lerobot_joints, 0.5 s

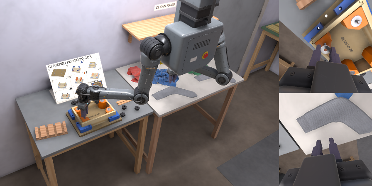R joints -32 12 -18 128 5 -94 30, 231 -180 167, 0 0 -100, -23 -97 0, 22. L joints 0 -1 52 95 -7 -94 -8, 288 546 127, 0 0 -100, 60 -80 0, 27. Torso joints 687. Base. Camera -902 1095 1420, 59 -50 -64, -59 -80 8
{"right_j1.pos": -31.6, "right_j2.pos": 12.1, "right_j3.pos": -18.1, "right_j4.pos": 127.9, "right_j5.pos": 5.1, "right_j6.pos": -94.0, "right_j7.pos": 29.8, "right_grip.pos": 24, "left_j1.pos": 0.0, "left_j2.pos": -1.0, "left_j3.pos": 52.3, "left_j4.pos": 94.9, "left_j5.pos": -7.1, "left_j6.pos": -94.1, "left_j7.pos": -8.4, "left_grip.pos": 28, "t1.pos": 686.7, "forward.pos": 0.0, "left.pos": 0.0, "turn_left.pos": 0.0}

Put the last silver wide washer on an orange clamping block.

{"right_j1.pos": -31.6, "right_j2.pos": 12.2, "right_j3.pos": -18.2, "right_j4.pos": 127.9, "right_j5.pos": 5.1, "right_j6.pos": -94.1, "right_j7.pos": 29.8, "right_grip.pos": 24, "left_j1.pos": -0.1, "left_j2.pos": -0.7, "left_j3.pos": 52.3, "left_j4.pos": 93.6, "left_j5.pos": -7.1, "left_j6.pos": -92.8, "left_j7.pos": -8.4, "left_grip.pos": 0, "t1.pos": 686.6, "forward.pos": 0.0, "left.pos": 0.2, "turn_left.pos": 0.0}
